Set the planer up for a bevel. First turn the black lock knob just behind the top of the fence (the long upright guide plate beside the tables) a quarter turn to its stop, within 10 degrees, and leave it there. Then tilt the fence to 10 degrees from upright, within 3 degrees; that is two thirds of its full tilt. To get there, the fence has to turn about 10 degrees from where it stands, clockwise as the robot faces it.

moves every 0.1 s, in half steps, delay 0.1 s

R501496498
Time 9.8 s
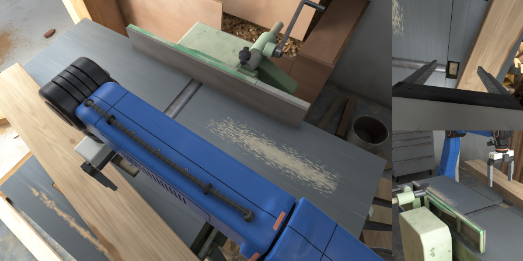C561 R451648313500600500443500418128

R513488509500506500500
R533478529500516500500
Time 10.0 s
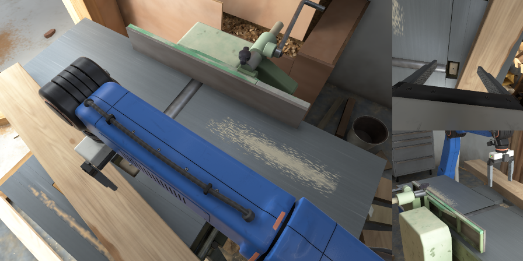C561 R451648313500600500443500418128

R557466551500528500500
R571460565500536500493
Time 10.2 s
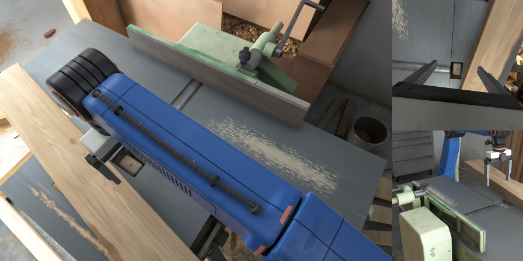C561 R456646317500600500437500422128

R580458574500540500500
R583460576501540498485
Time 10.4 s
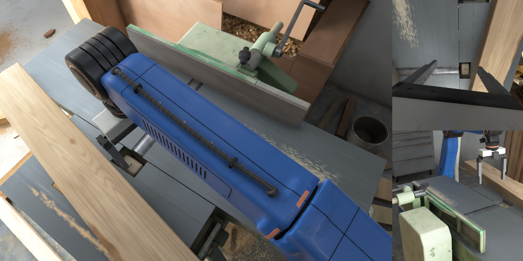C561 R463642324500600499427499431128

R582462578501540498500
R583464576501540498493
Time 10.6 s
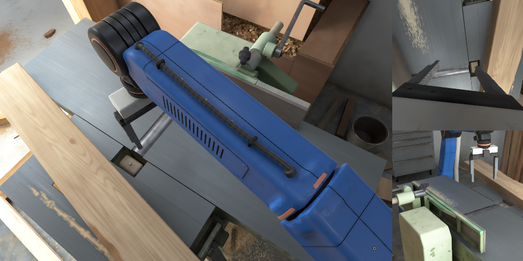C561 R471638332500600499418500442113

R583466576503540500500
R585468577501540498493
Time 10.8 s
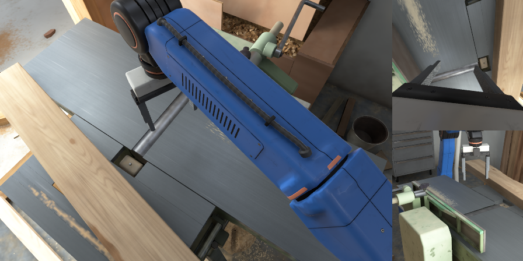C561 R480635340500600499411500455106

R584470579501540498500
R584476579501540498492
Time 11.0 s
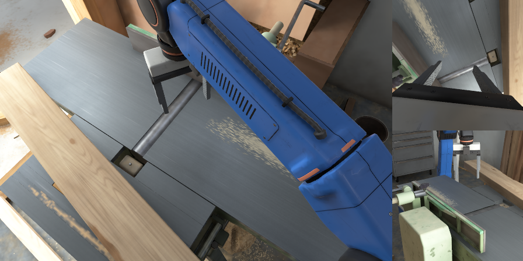C561 R488632348500600499405500468099

R585478577501540498500
R585480577501540498493
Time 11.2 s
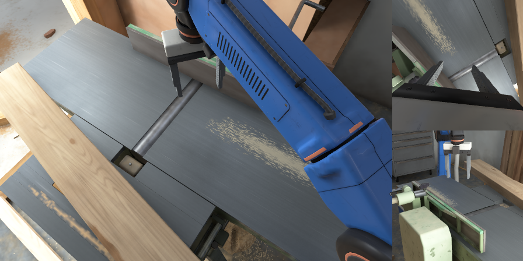C561 R497630357500600500402500482091

R585484580501540498500
R586484578501540498500
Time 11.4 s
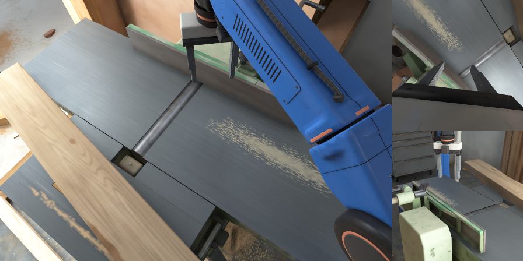C561 R505629365500600499400500496084

R578490572500536500500
R565494560500530500500
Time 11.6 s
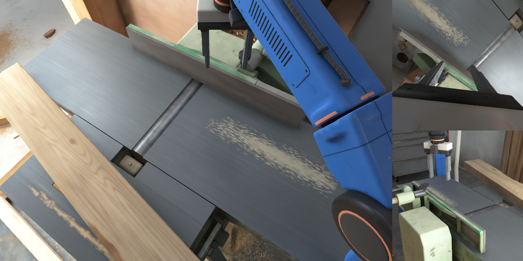C561 R514627373500600499401500511084

R546496542501522498500
R528494523503514500500
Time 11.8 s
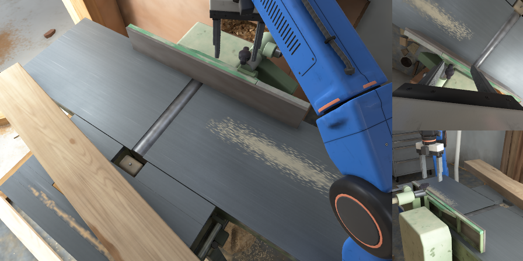C561 R520627379499600499402500520084

R513496509503506500500
hold
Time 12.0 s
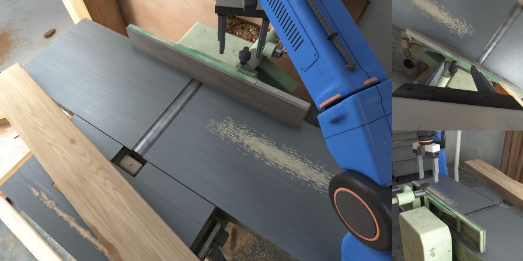C561 R522627381499600500403499524084

R501496498
hold
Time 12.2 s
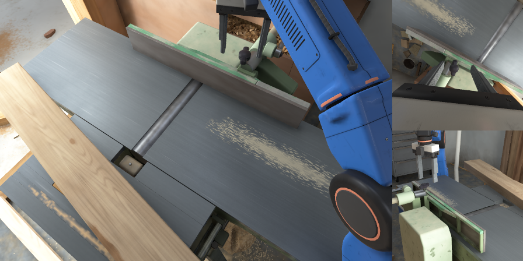C561 R523627382500600500403500525084

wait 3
R499492494
R499490494
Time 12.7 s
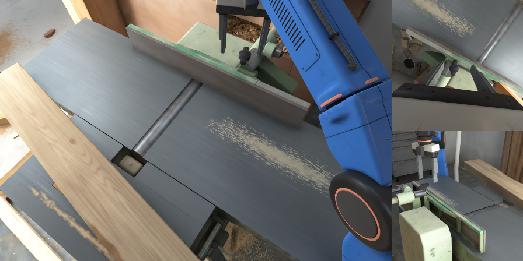C561 R523627382500600500403500524084

hold
hold
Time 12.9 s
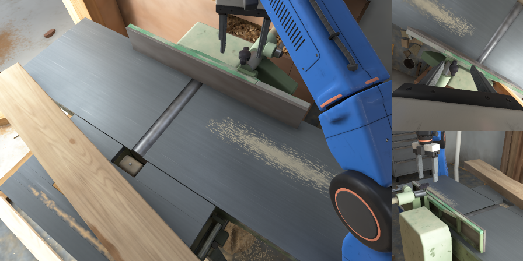C561 R523627381500600500403500524084

R500496497
hold
R506502502500502500478
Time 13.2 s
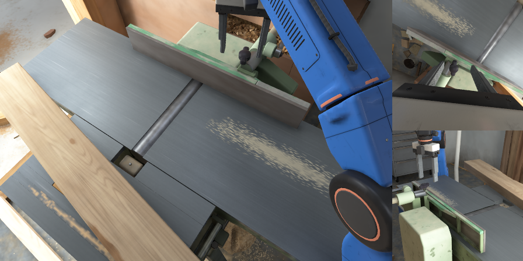C561 R523627381500600500403500524084

R517512515
R523526519
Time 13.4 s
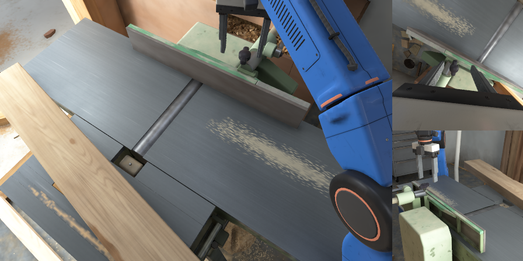C561 R523628382500600500403500525084

R518536516
R510536507500502500500
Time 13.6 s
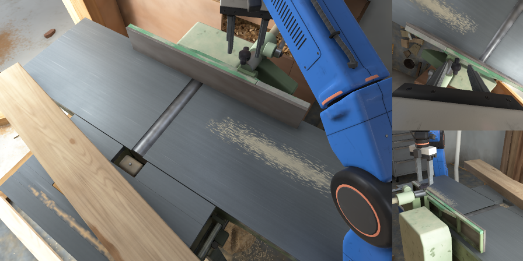C561 R526631385500600500403500525062

R504528501
R503516500501500498460
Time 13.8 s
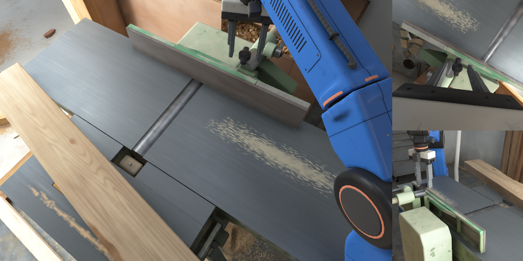C561 R526635385500600499403500526062

R501504498501500498460
R501500498500500500467
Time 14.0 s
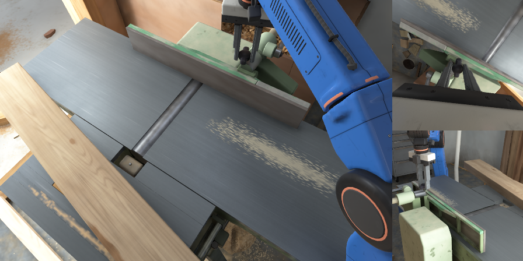C561 R527637385500600500403500526033

hold
hold
R501500498500464500500
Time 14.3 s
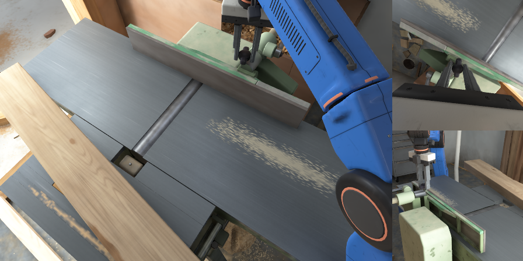C561 R527637385500600500403500526033

R501500498500428500500
R501500498500404500500
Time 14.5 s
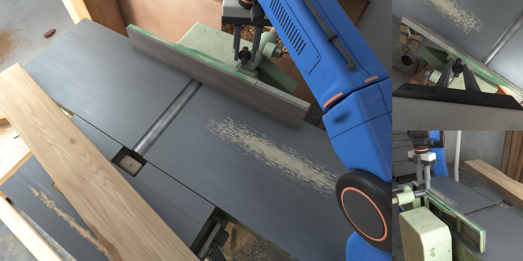C561 R527637385500600500401500510034

R501500498500396500500
R501500498500392500500
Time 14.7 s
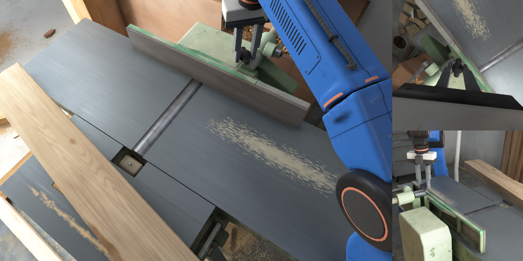C561 R527637385500600500403500477034

R500500497500392500500
R500500497500392500500
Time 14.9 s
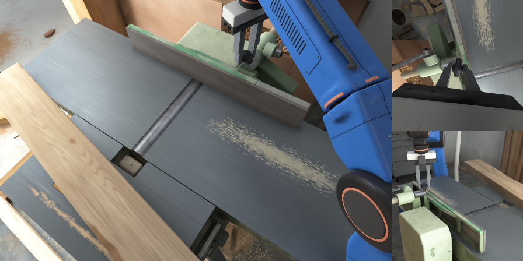C561 R527637385500600500418500442034

R500500497500396500500
R500500497500416500500
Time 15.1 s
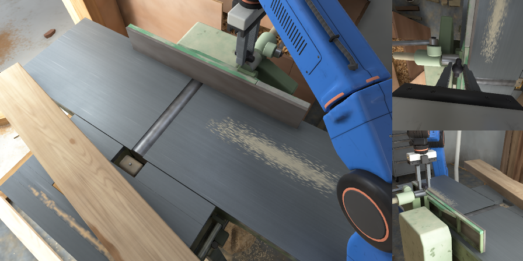C561 R527637386500600500445500417034

R500500497500442500500
R500500497500470500500
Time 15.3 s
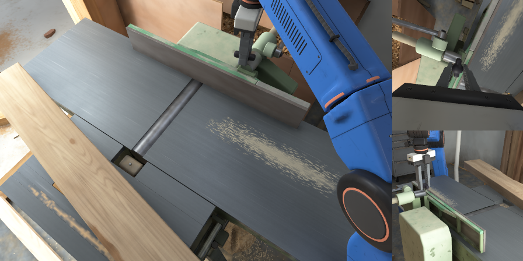C561 R527637386500600500469500405034

R500500497498488499500
hold
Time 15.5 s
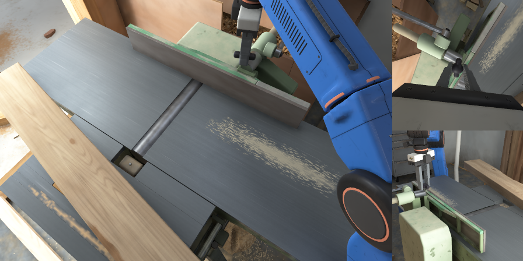C561 R527637386500600500475500403034

hold
R500500497500494500526
hold
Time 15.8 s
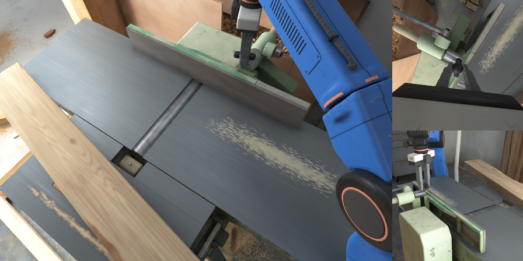C561 R527637386500600500475500403034

hold
hold
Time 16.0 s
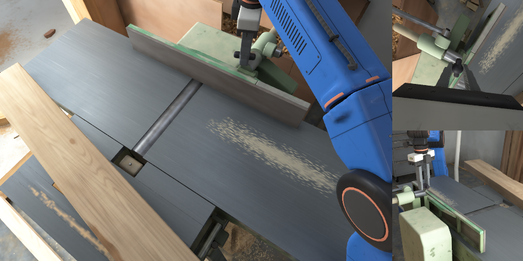C561 R527637386500600500476500403039

hold
hold
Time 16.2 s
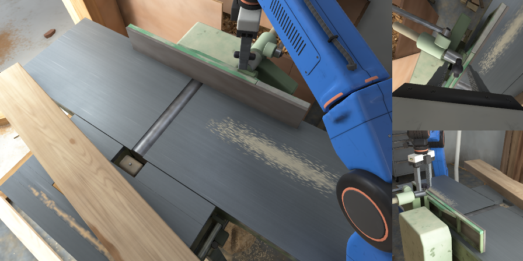C561 R527637386500600500477500403060

R501492496
R514474488
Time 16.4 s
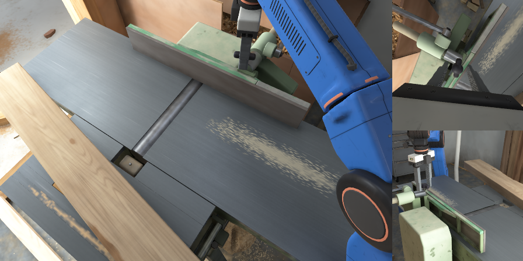C561 R527637386500600500478500403060

R531456478500502500500
R549452457500512500500
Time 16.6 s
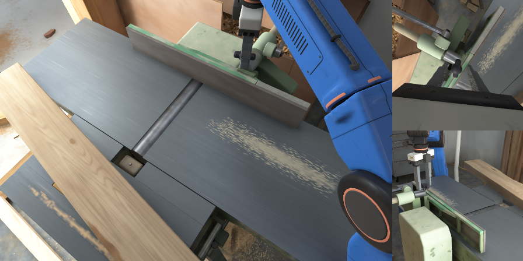C561 R528635384500600500478500403060

R561464438500522500500
R563484425500532500500
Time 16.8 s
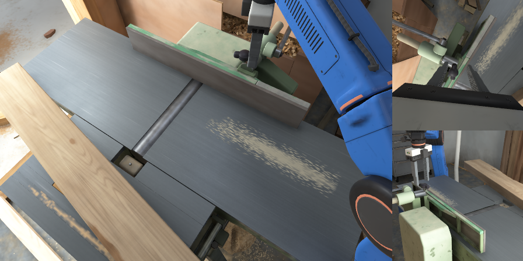C561 R534631380500600500473500404060

R558510424500536500500
R551536431500540500500
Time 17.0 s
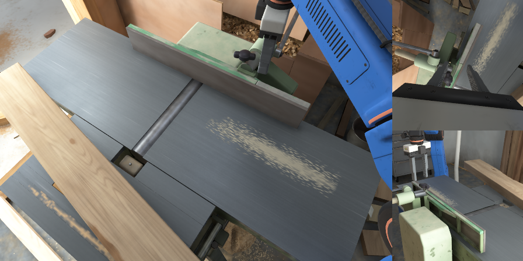C561 R540630372500600500461500408060

R545552439500536500500
R532566454500524500500
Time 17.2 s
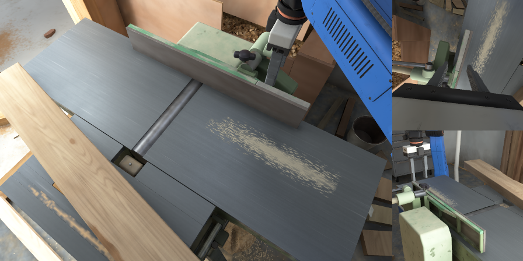C561 R545635366500600500449500414060

R521570468
R511560481
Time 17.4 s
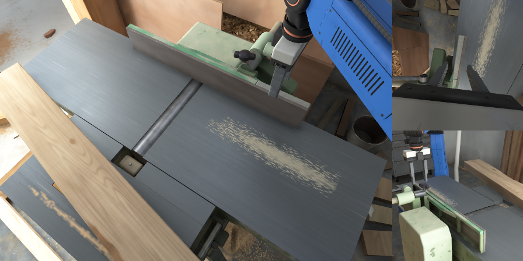C561 R548643361500600500443500418060

R507542490498500499460
R504520495500500500460
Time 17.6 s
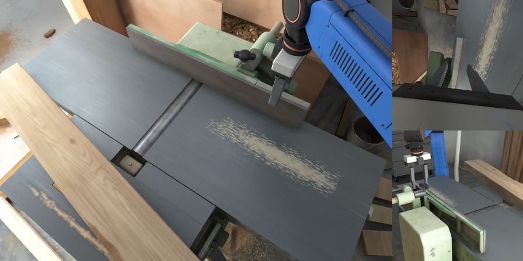C561 R549649360500600500443500418060

R500506497500500500460
R500496497501500498460
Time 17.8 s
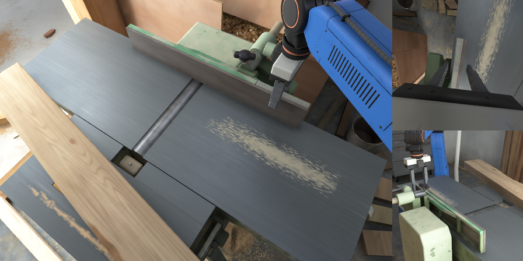C561 R549651360500600500443500418042

R498496499500500500472
hold
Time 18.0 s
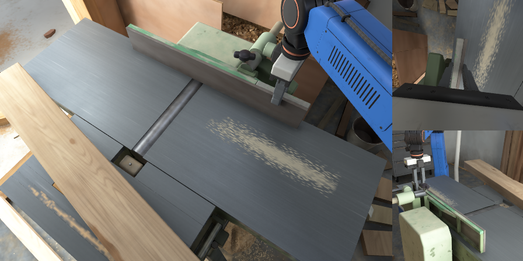C561 R549651360500600500443500418027

hold
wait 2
R503496502495500504500
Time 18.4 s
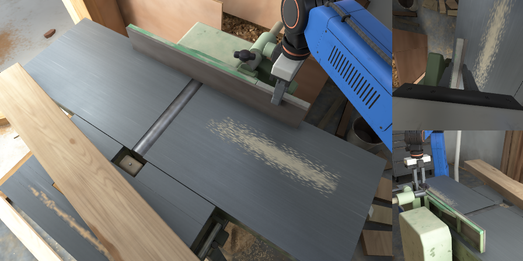C561 R549651360500600500443500418028

R507496508488500509500
R511496513483502513500
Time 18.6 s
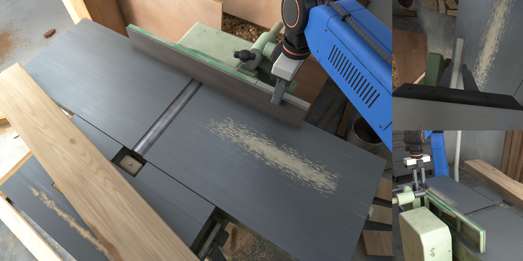C561 R549651360499600498443498418028

R511496515483502513500
R509496514486502509500
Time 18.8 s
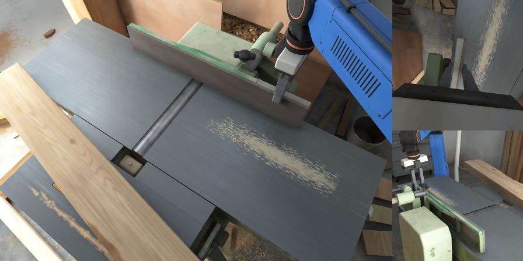C561 R550651361495600492443490418028

R507496510491502506500
R505496506495502504500
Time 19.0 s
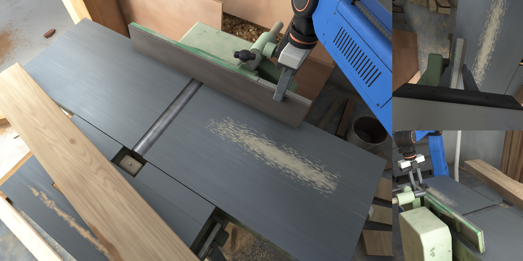C561 R551651362492599487444484419028

hold
hold
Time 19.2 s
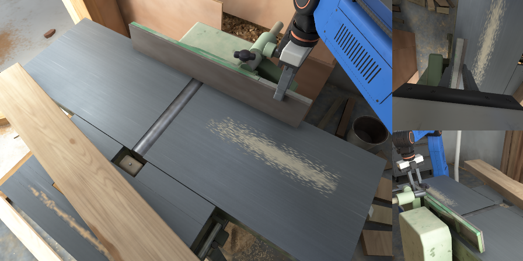C561 R551651363490598485444482419028

hold
R502496501500502500522
hold
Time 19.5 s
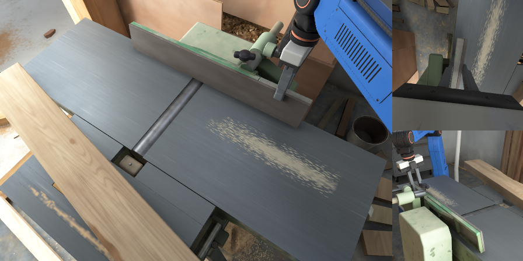C561 R551651363490598485444482419028

hold
hold
hold
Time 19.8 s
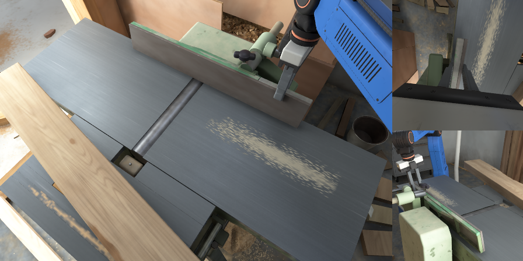C561 R551651363490598485444482419036

hold
R501480498
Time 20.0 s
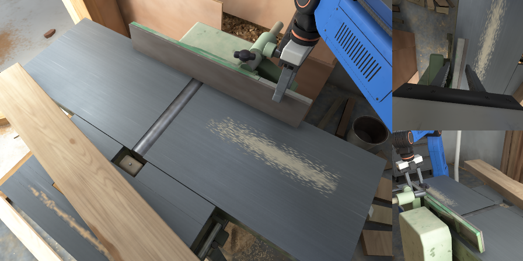C561 R552651363490598485443482420050

R504456501
R510428497504500498540
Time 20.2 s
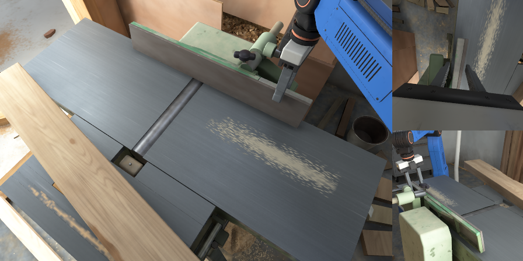C561 R552650363490598485443482420050

R515410486509500494540
R520404473514500491540
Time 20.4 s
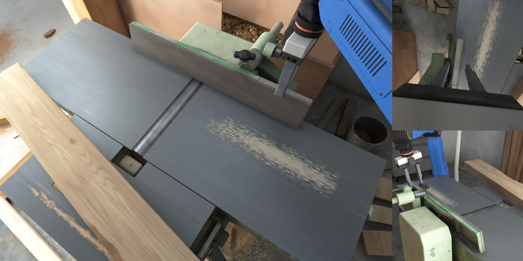C561 R552644364491599486443483419050

R521414461515500489540
R520432455515500489540
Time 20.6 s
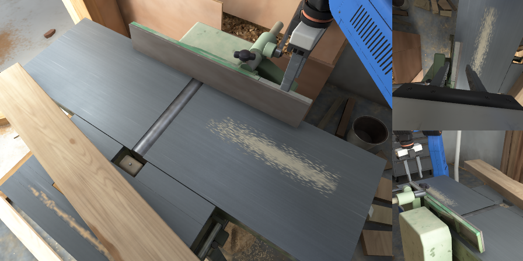C561 R554634361494599491443489419067

R518450456513500489538
R512468467508500493500
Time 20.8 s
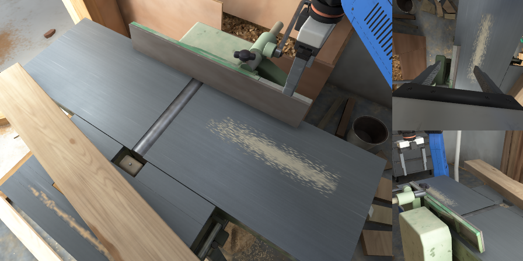C561 R556627357497600496443495418107

R505484484
hold
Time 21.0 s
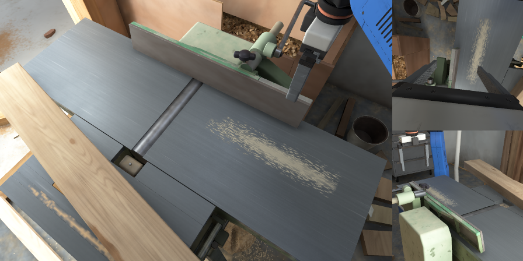C561 R558624353500600500442500418128

hold
hold
